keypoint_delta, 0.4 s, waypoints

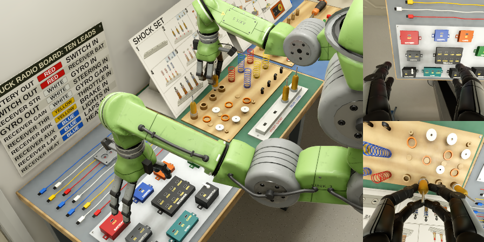R 26 818 1062, -1 100 0, -45 0 -89, 14, tips 19 -15 146, 18 15 146, -18 6 143, -18 -6 143. L -157 759 566, 0 100 0, 61 0 79, 126, tips 18 74 147, 18 -74 147, -18 -74 147, -18 74 147. Base. Camera 910, -6 69 72, 100 8 0

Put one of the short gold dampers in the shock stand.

R634509429494501487507501512t500511496i500484493m500494497r500506497 L501499500 B500500500
